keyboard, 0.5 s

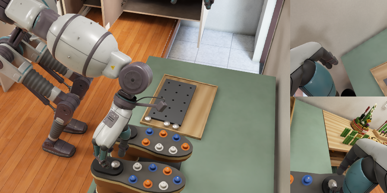R -92 830 619, 1 100 0, -73 1 -68, 19, tips 22 31 153, 23 85 155, 9 55 92. L 187 706 1304, 0 100 0, -97 0 26, 119, tips 22 14 152, 30 -130 154, 6 -130 154. Base. Camera 1052, 0 69 73, 100 0 0

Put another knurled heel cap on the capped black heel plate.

R> d17 r23 w24 q7
